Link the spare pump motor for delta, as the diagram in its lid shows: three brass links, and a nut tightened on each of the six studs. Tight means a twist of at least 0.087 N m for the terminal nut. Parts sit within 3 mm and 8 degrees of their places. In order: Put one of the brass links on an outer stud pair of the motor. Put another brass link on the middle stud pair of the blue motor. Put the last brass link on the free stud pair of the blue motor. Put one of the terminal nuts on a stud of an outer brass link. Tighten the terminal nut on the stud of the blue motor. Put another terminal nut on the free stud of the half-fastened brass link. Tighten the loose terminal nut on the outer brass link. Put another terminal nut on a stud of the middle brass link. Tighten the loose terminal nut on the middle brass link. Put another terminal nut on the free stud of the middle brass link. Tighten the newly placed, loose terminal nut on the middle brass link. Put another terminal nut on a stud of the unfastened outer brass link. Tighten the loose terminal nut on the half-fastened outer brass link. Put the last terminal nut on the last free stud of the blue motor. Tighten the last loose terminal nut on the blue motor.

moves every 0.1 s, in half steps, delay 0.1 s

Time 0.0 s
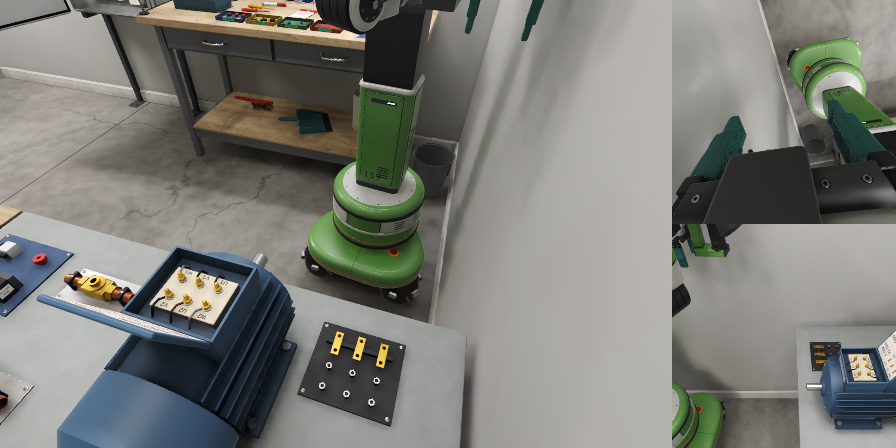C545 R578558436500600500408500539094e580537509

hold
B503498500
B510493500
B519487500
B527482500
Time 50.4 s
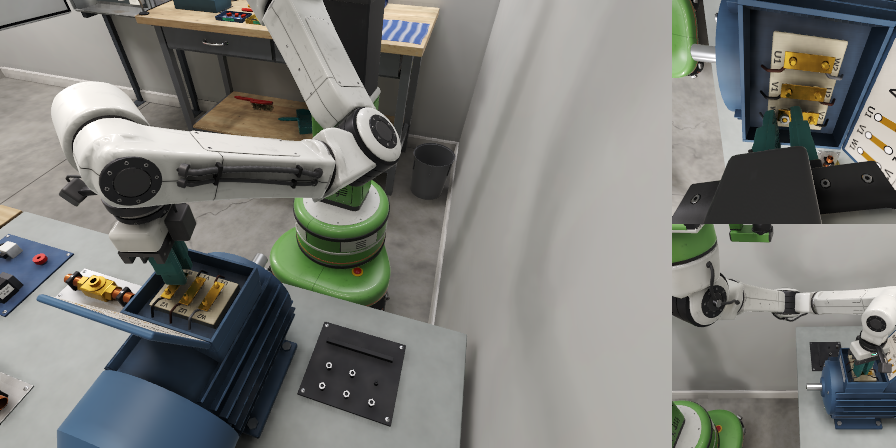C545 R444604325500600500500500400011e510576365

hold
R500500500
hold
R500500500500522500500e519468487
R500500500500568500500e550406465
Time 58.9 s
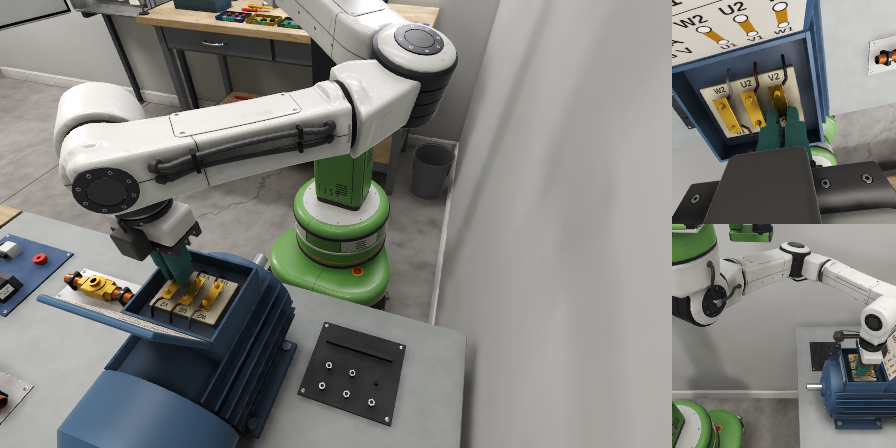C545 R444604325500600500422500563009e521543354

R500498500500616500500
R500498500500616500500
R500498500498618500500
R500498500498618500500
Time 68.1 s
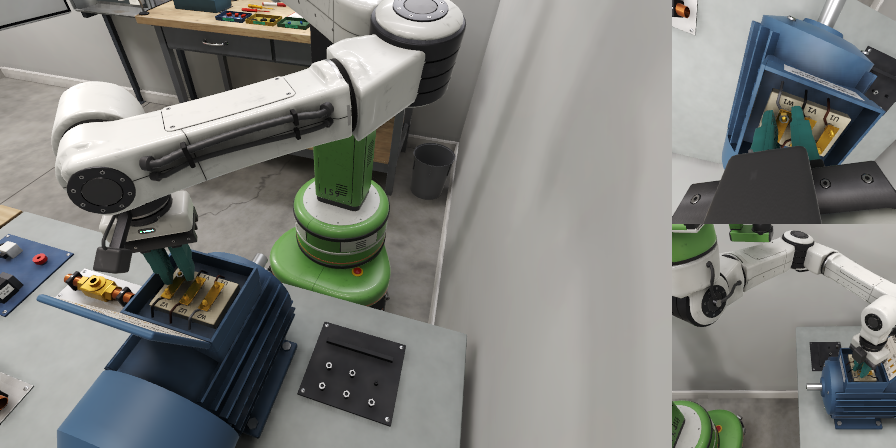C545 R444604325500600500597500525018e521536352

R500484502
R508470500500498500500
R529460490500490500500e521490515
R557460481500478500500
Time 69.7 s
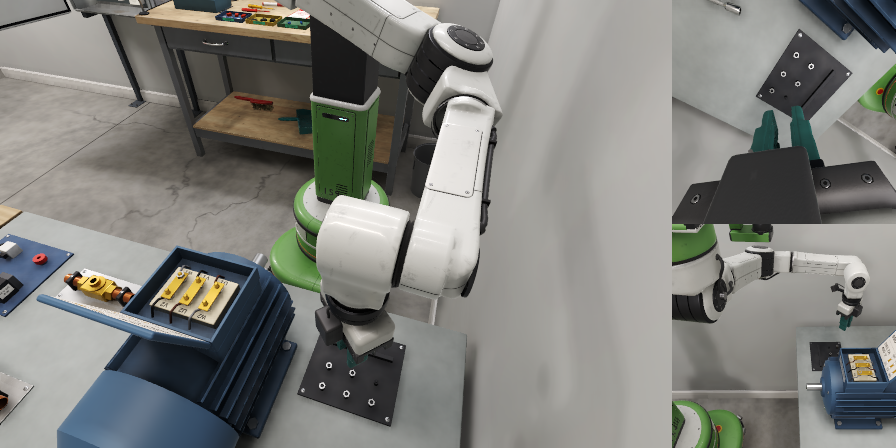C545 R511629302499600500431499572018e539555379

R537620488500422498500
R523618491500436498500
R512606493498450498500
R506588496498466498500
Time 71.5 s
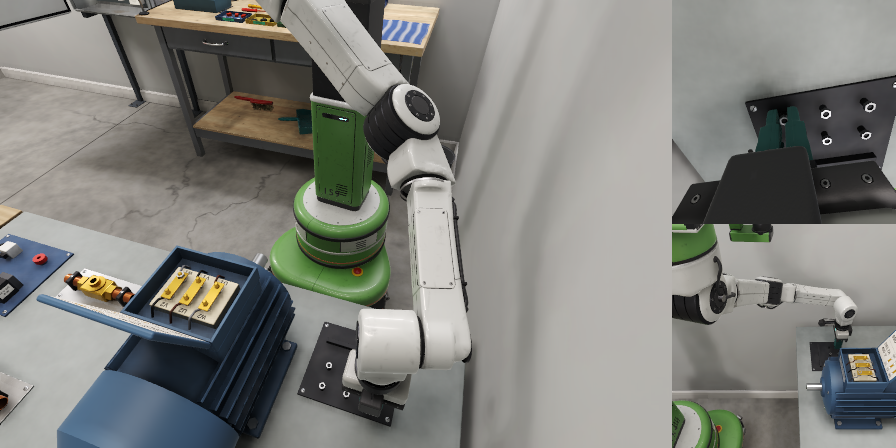C545 R516663300500600500405500530009e526572376

R500488500
R500472500500498500500
R498446500500494500500
R494422502500486500500
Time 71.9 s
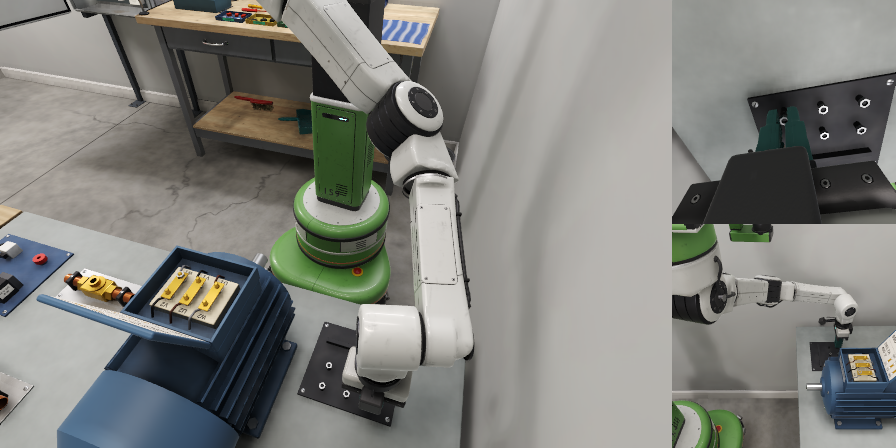C545 R516654300500600500404500527009e528570377

R484398505500474500500e537462514
R474380506500464500500e537456510
R459376510500452500500e528460504
R447380513502442502500e518468499
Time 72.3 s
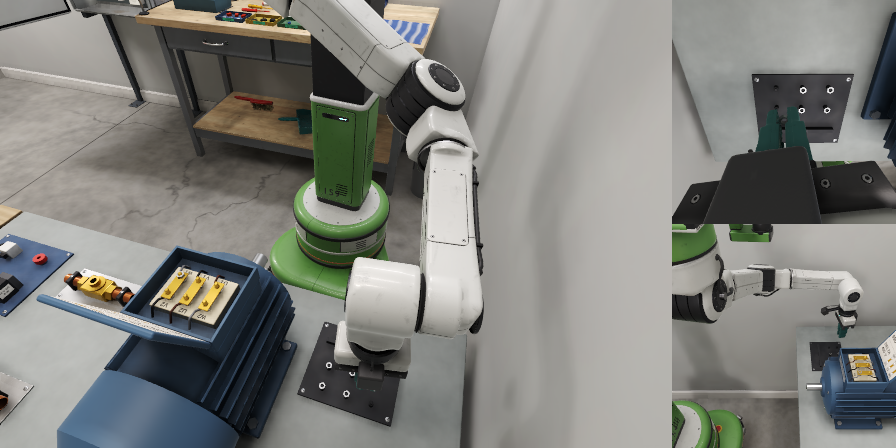C545 R510633302501600499400501503009e536562380

R431388516502430502500e508478492
R419394519502418500500e497486482
R409408521500410500500e487494475
R405420522500406500500e476502469
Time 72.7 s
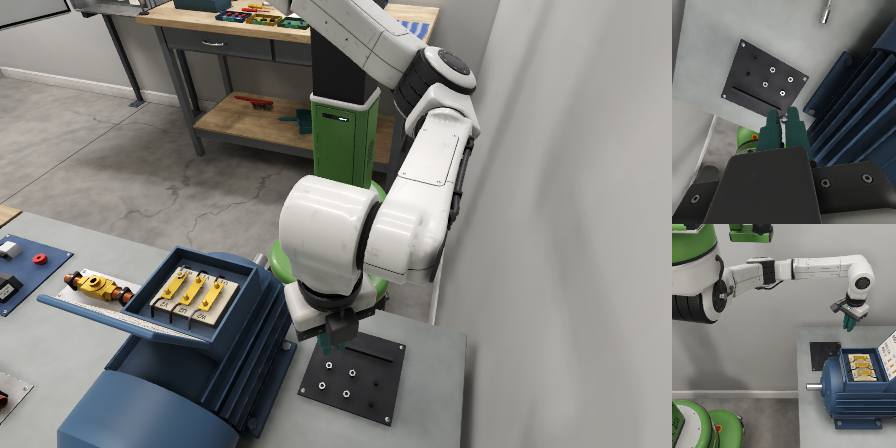C545 R492608306501600499420500441009e536559377

R399430524500406502500e466508462
R389438525500410502500e455512455
R381448527500418500500e455496447
R377460529502428500500e460462436
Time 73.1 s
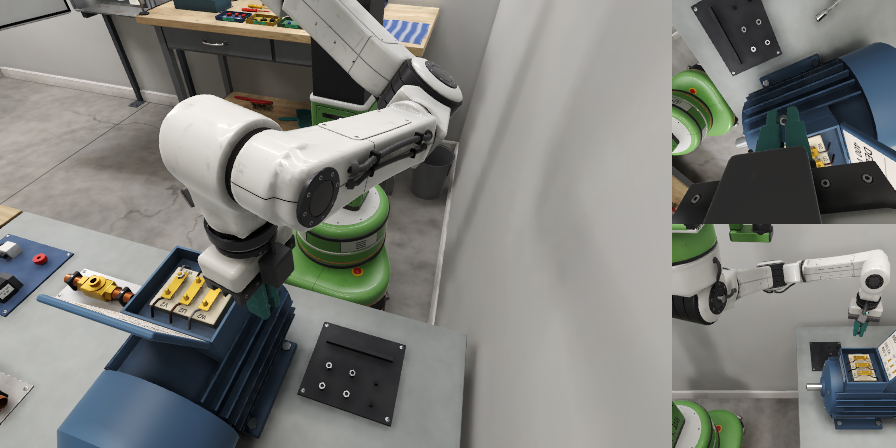C545 R471597311500600499464500407009e528559368

R377474529500440500500e466440434
R381490529500452502500e458444436
R399510524500464502500e453476453
R429530516500474502500e458510474
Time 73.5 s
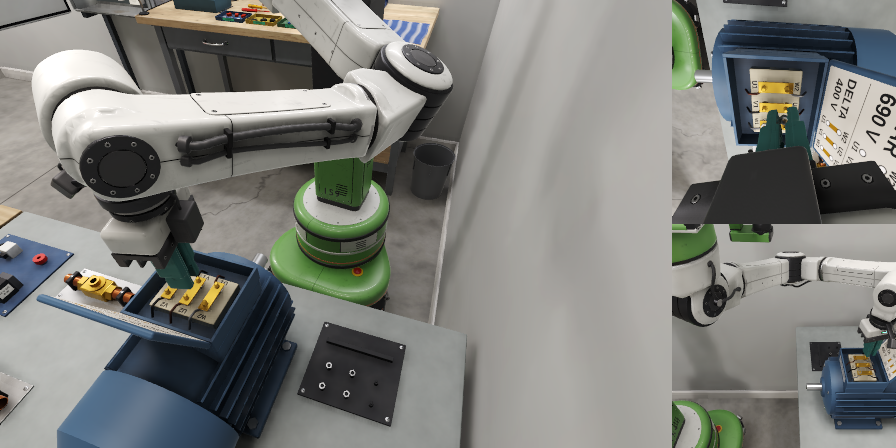C545 R447595317501600500499500400009e519550355

R459538510500486502500e475522491
R482532505
R496522500500498500500
hold
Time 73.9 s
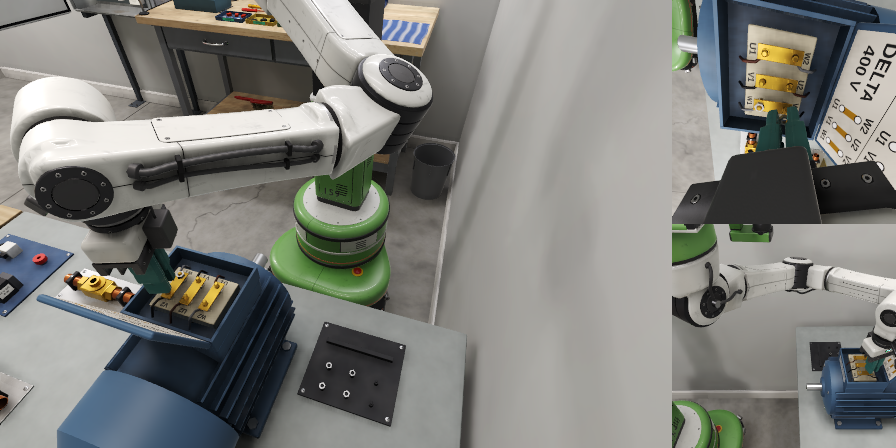C545 R441602318500600500506500400009e515553354

R502502500500500500500
hold
hold
R500504500
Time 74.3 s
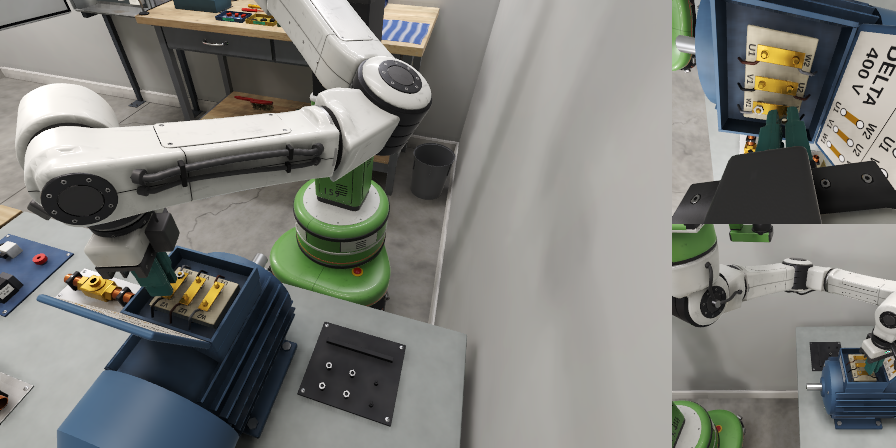C545 R441602318500600500506500400009e515554354

R500508500
R500510500
R500510500
R500508500
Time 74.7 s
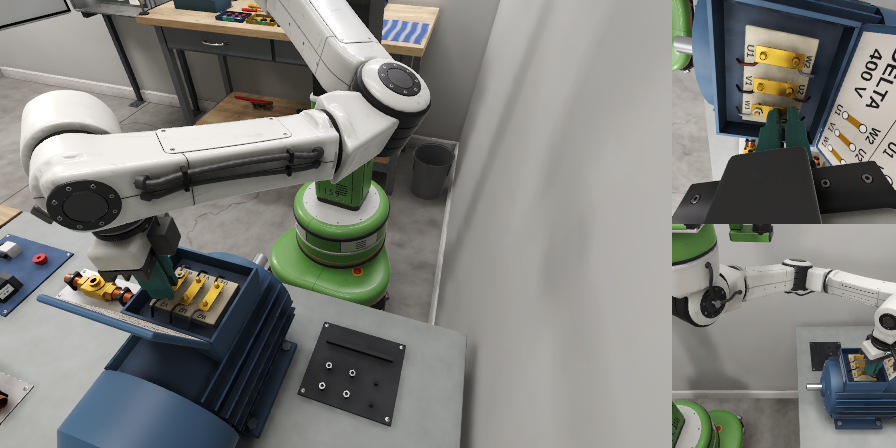C545 R442604318500600500506500400009e515555354

R500504500500508500500
R500502500500548500500
R500502500500592500500e508474494
R500502500500614500500
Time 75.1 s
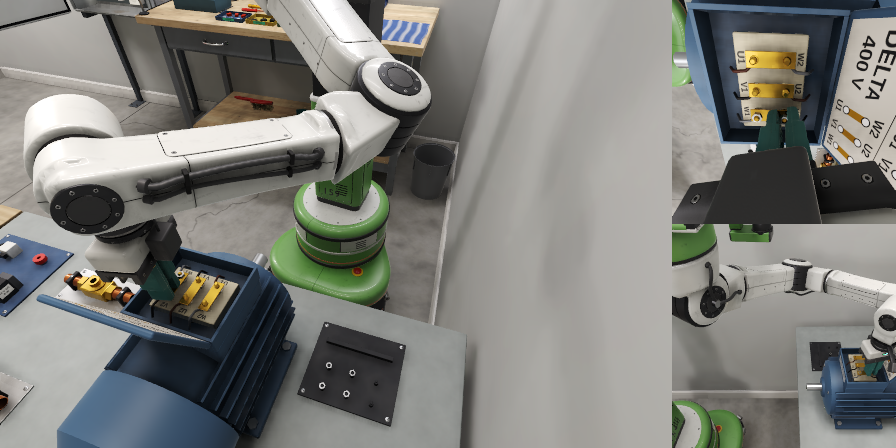C545 R442604318500600500462500407009e516553354

R500502500500620500500e508468492
R500502500500620500500
R500502500500620500500e504470492
R500502500500620500500
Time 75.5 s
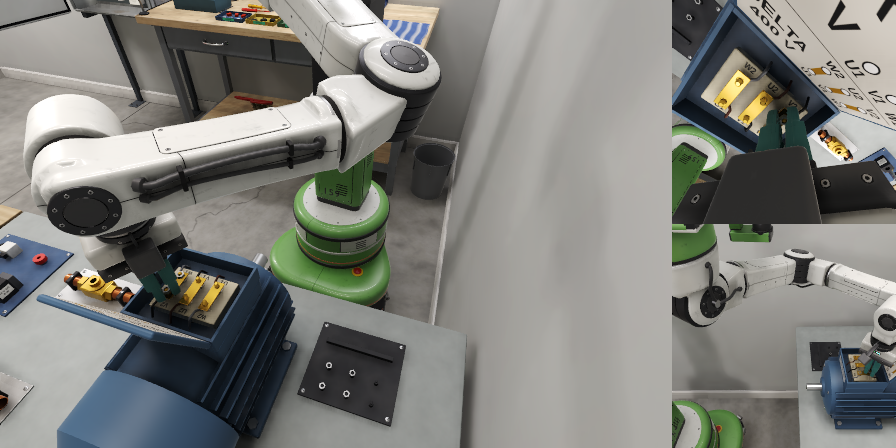C545 R442604318500600500405500469009e517546352

R500502500500620500500
R500502500500620500500e500474492
R500502500498620500500
R500502500498620500500
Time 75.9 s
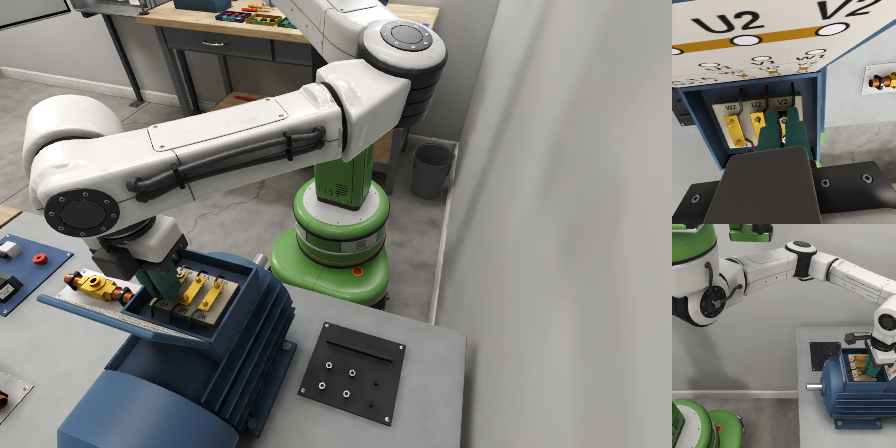C545 R442604318500600500415500553009e517541351

R500502500500620500500e500476494
R500502500500620500500
R500502500500620500500
R500502500500618500500e498480494
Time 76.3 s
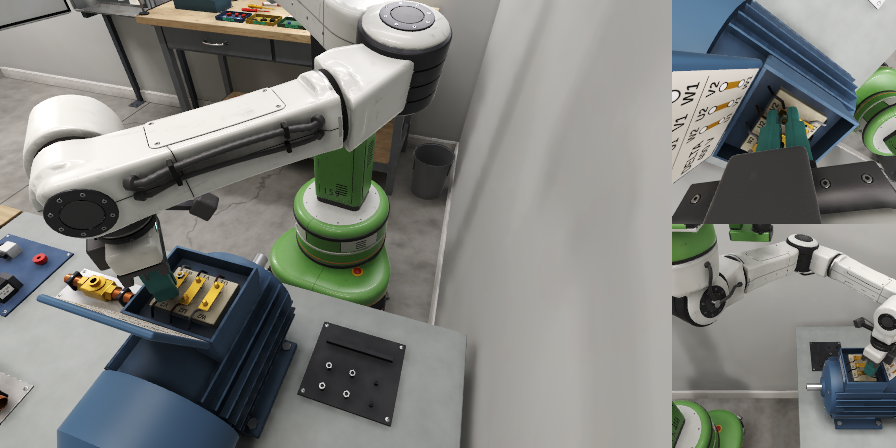C545 R442604318500600500476500597009e517537350

R500502500500618500500
R500502500498620500500
R500502500498620500500
R500502500500618500500e502506502
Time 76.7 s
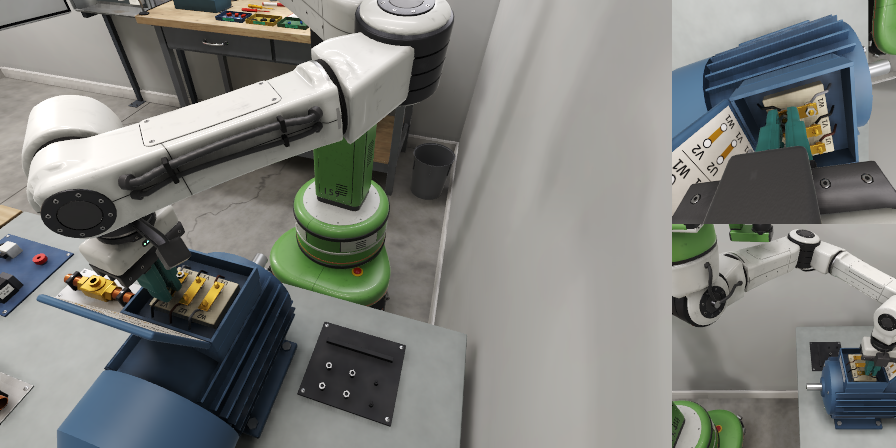C545 R442604318500600500567500574009e517534349

R500500500500618500500
R500500500500620500500
R500500500500620500500
R500500500500618500500
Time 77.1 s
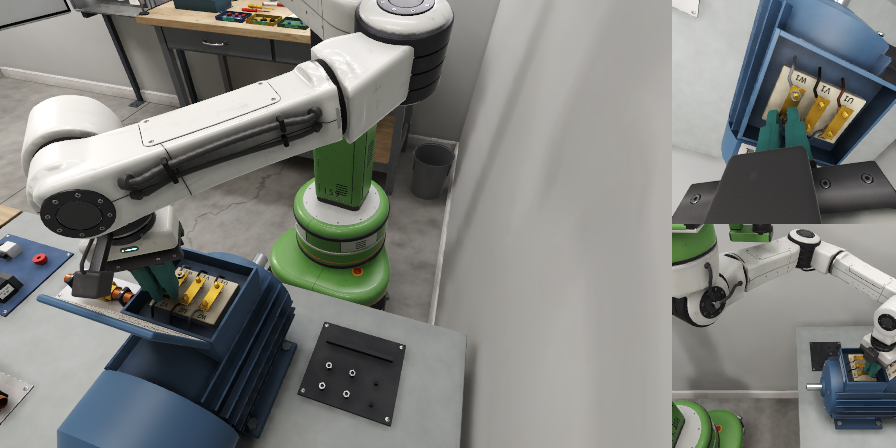C545 R442604318500600500600500507009e517534349

R500500500500610500500
R500500500500570500500
R500500500500528500500
hold
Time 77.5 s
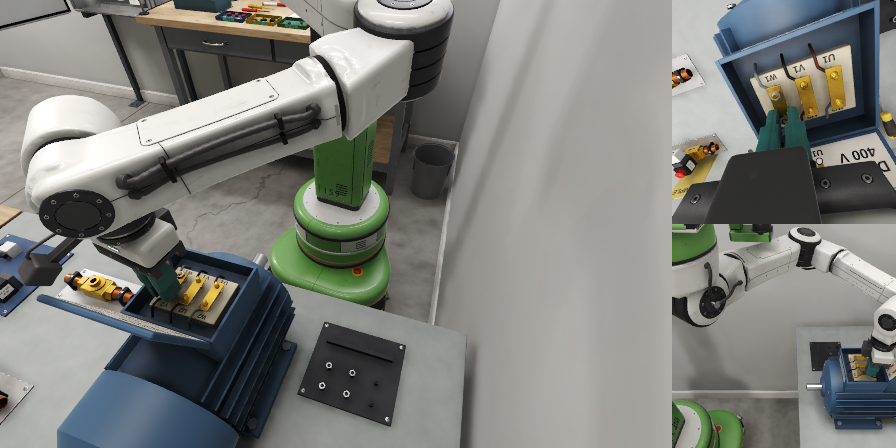C545 R442604318500600500589500455009e517533349

hold
R500500500500498500510
R500500500500500500507
R500500500500500500500
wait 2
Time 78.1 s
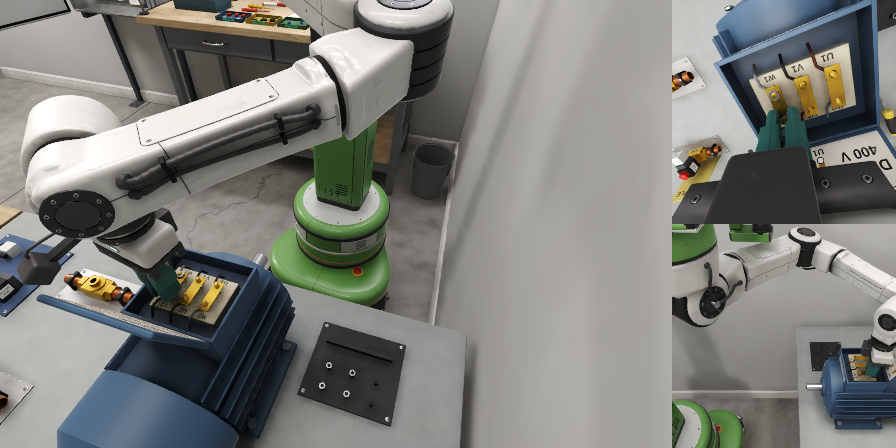C545 R442604318500600500589500455014e517533349

hold
R500500502500492500500
R500500502500452500500
R500498500500408500500
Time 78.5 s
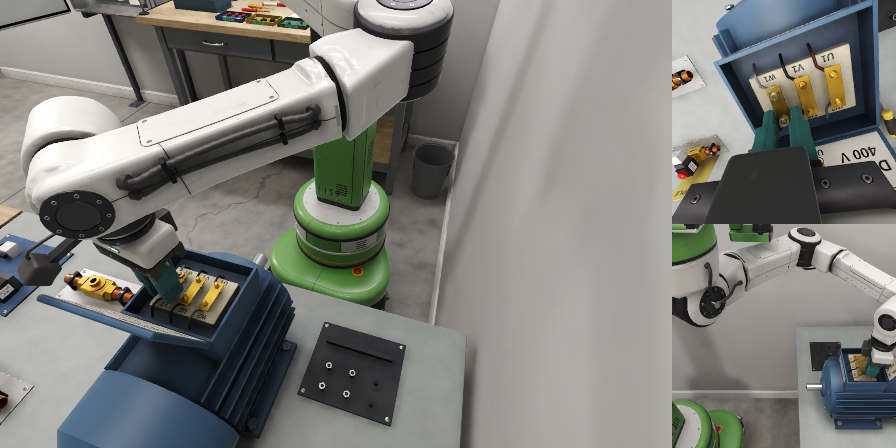C545 R442604318500600500592500461016e517534349

R500498500500386500500
R500498500500382500500e500518504
R500500500500382500500
R500500500500380498500
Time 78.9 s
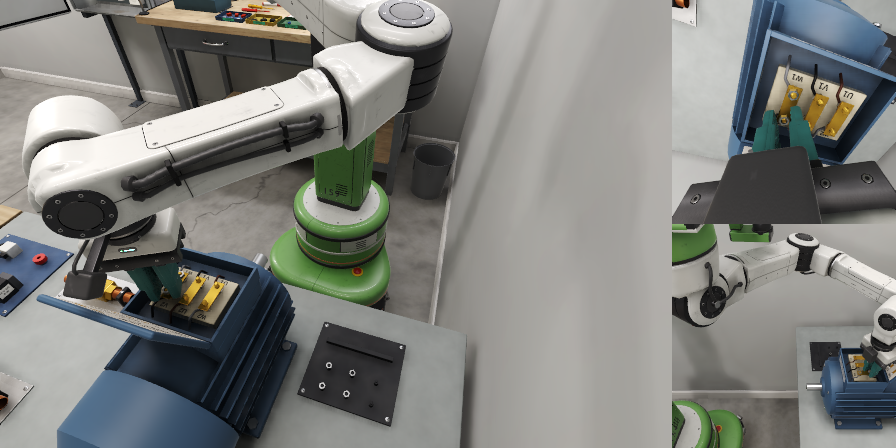C545 R442604318500600500586500550016e517538350

R502500502500380498500e500516504
R500498502500382500500
R500498500498382500500
R500500500500382500500e496522504
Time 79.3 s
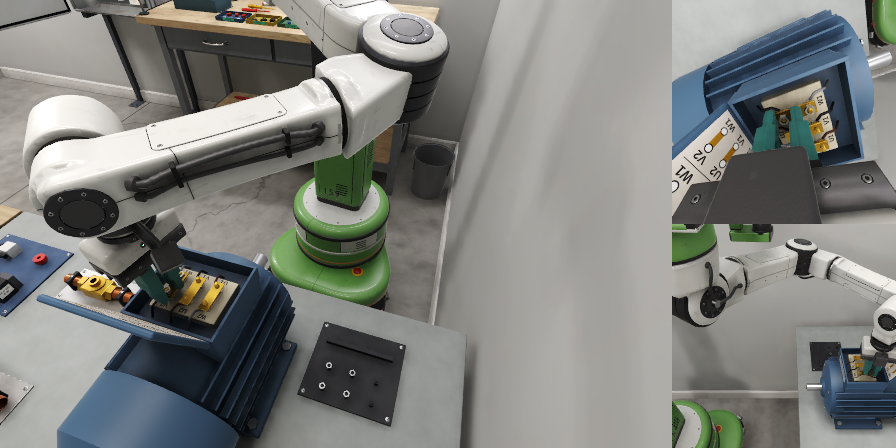C545 R442604318500600500528500596016e517543351

R500500502500380500500
R500500500500380500500
R498500500500382500500e494528506
R500500500500382500500
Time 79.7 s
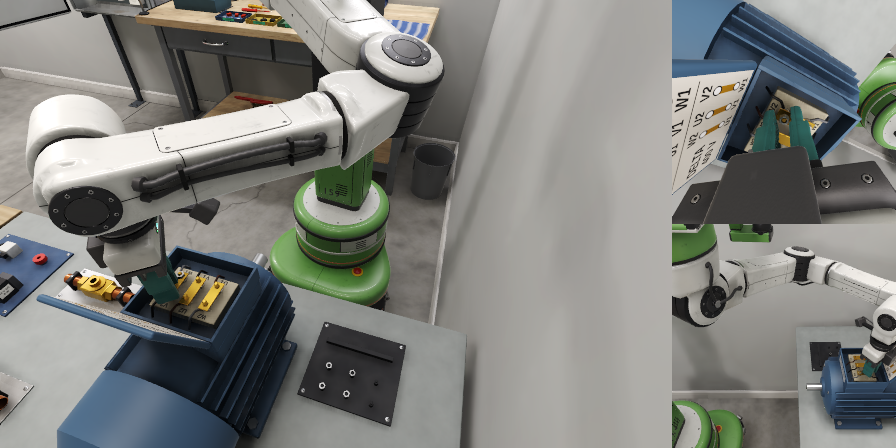C545 R442604318500600500435500576016e517548353

R500498500500382500500e494526506
R500500502500382500500
R498500500500380500500e490528507
R498500500500380500500
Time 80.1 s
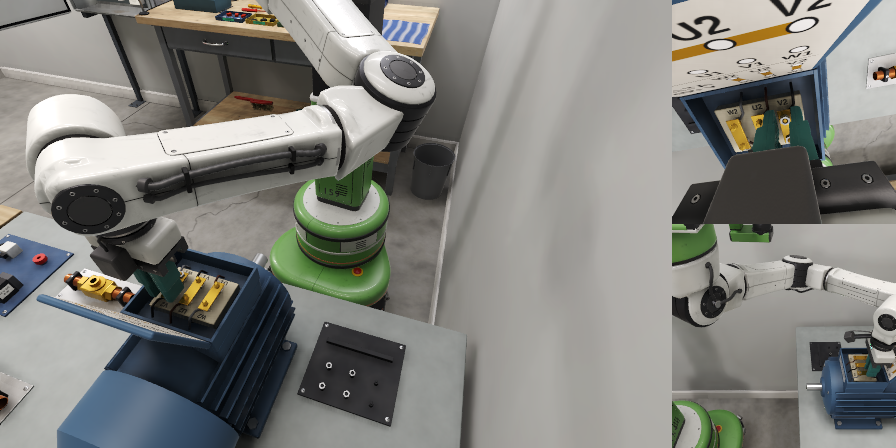C545 R442604318500600500401500511016e515555354

R500500500500382500500
R500500500500382500500e489534511
R500500500500382500500
R500498500500382500500e485534511
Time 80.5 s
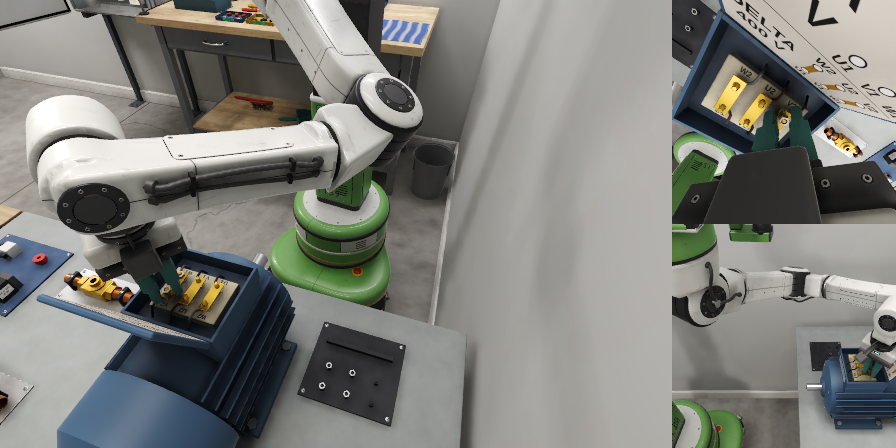C545 R442604318500600500428500430016e513562357

R500500502500380500500
R500500500500388500500e483534511
R500500500500430500500
R500498500500474500500
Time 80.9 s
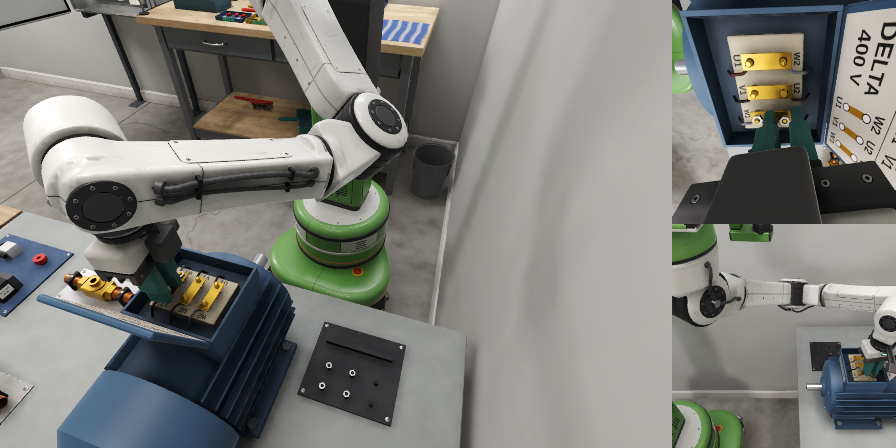C545 R442604318500600500504500400016e510569359

hold
hold
R500500500500502500484
hold
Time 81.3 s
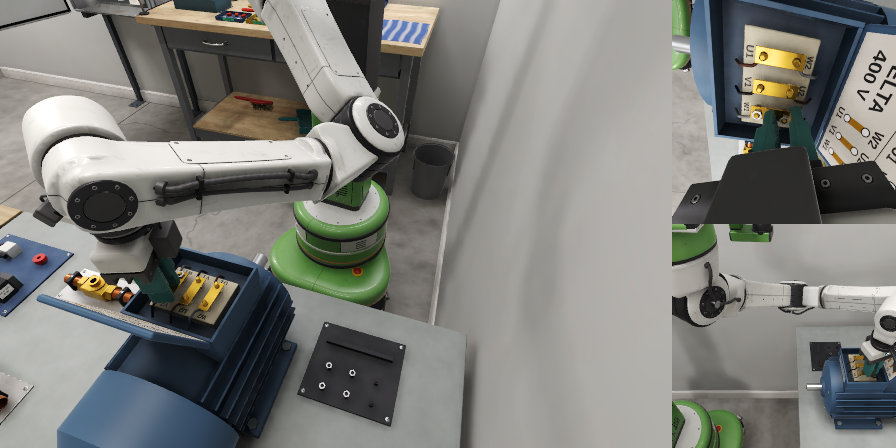C545 R441604318500600500506500400016e509569359

hold
hold
hold
hold
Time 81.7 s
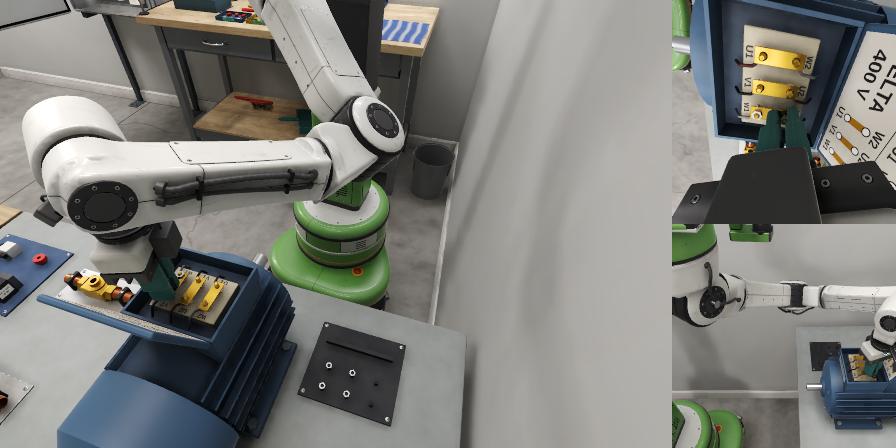C545 R442604318500600500505500400009e509569359

R500498500500508500500e506490496
R498498500500548500500e529436476
R500498500500592500500e542394465
R500498500500614500500e530408472
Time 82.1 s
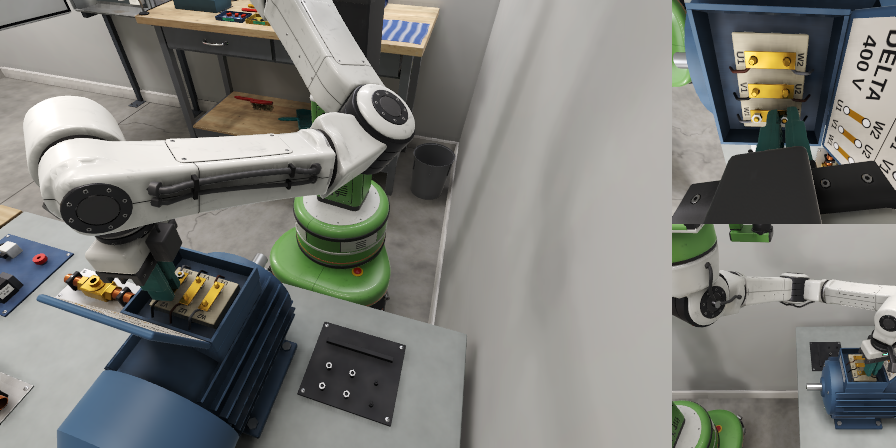C545 R441604318500600500462500408009e514558355

R500498500498618500500
R500498500500620500500e507464490
R500498500500620500500
R500498500500618500500e501468490
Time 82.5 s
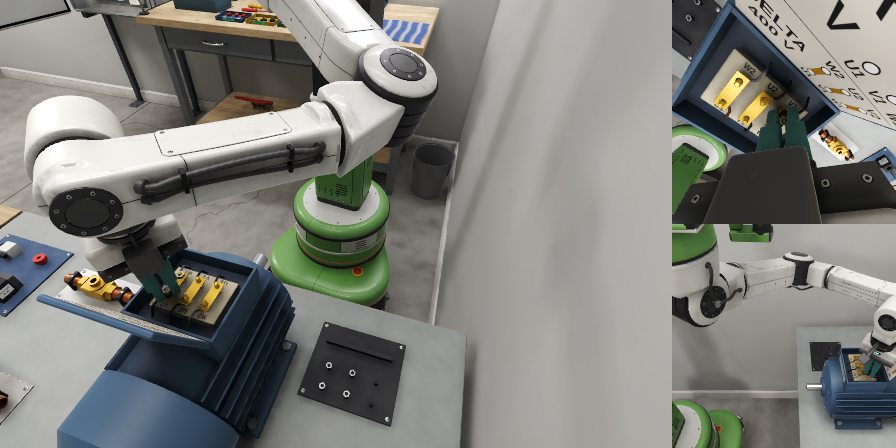C545 R442604318500600500408500460009e516549353

R500498500500618500500
R500498500498618500500
R500498500498618500500e504472494
R500498500500616500500e502482496
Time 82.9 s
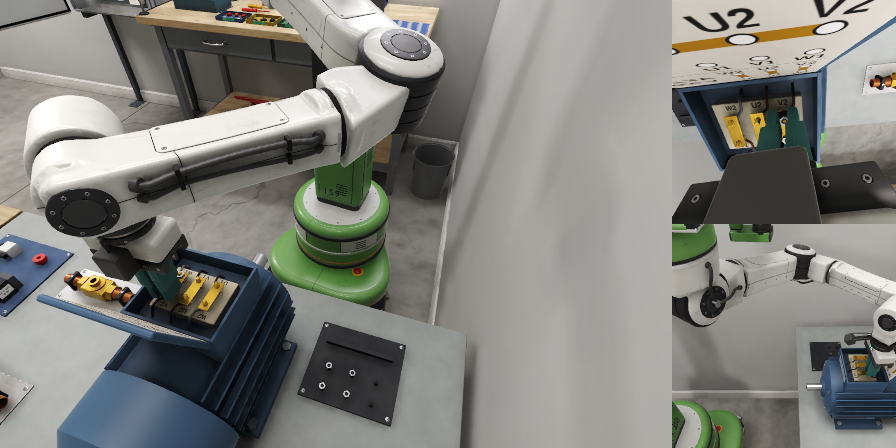C545 R442604318500600500415500553009e517543351

R500498500500616500500
R500498500500616500500
R500498500500618500500
R500498500500618500500e500476494
